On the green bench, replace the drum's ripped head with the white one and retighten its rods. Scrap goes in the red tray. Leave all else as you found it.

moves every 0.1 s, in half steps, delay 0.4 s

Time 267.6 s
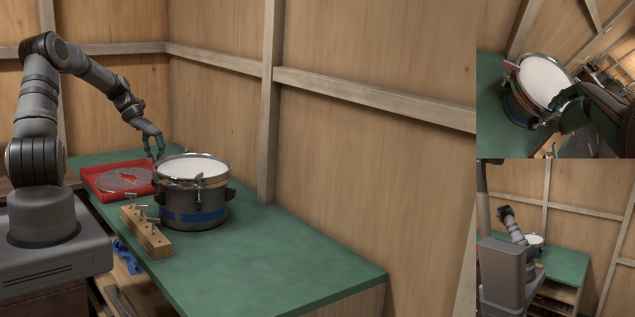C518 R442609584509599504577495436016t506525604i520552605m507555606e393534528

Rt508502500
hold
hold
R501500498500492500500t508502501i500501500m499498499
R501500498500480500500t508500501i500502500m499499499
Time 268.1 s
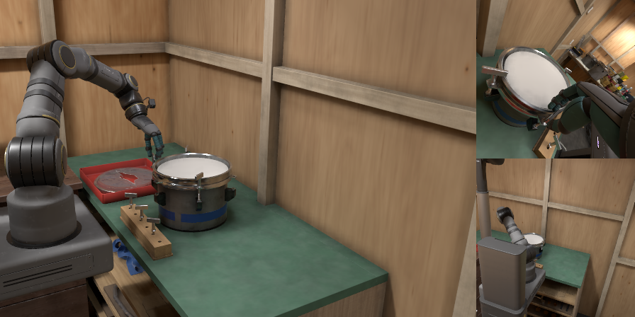C518 R443609583510599502562495421016t504525604i520552605m507556606e394538532

R503500499500468500500t508497501i500504500m499502499
R503496499500462500500t508496500i500505500
R503478497500464500500t508496500m499502499
R502458494502472501500t508498500m499502500
R502452469503498503500t507500500m499501500
R500460435504526506500
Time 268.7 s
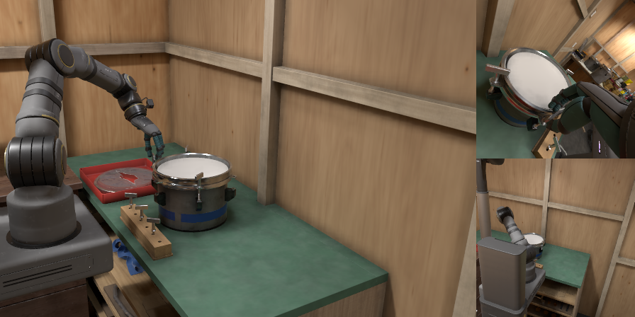C518 R443609583510600502570495428020t506523604i520555605m507557605e393535529

R498482394506552508500t500501500
R497506367505564510500t498501500
R495534351507568511500
R495556353505568512500
R492572369505564510500t499500500
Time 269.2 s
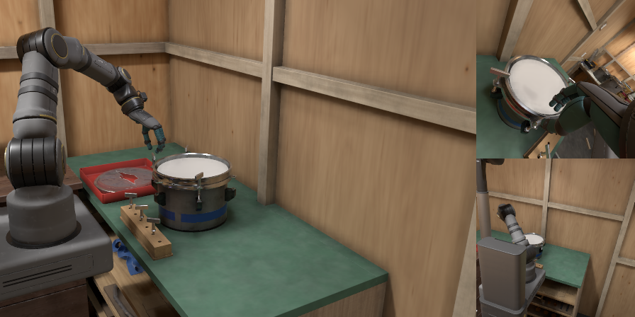C518 R442602576508600505571498430026t515520604i520558605m505558605e394528520

R493580393505558510500
R494574427504544508500
R496562459503528505500
R497540482
hold
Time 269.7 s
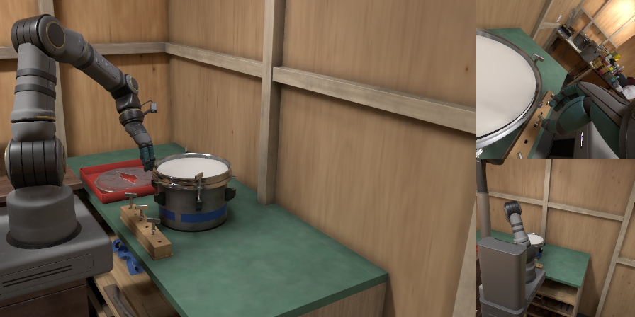C518 R441610551504600507537505407025t513521604i520558605m505558605e397522511

hold
hold
R503500499
hold
R500510500500502500500t500504500i500496500m500496500
